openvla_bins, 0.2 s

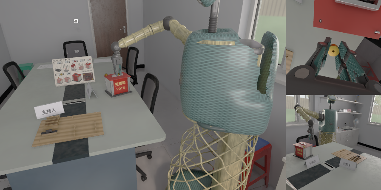R -219 -193 1763, 2 91 41, 91 -18 36, 23. Base. Camera 780, -3 -91 -41

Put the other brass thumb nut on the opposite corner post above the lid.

151 114 159 128 83 109 0 128 128 128
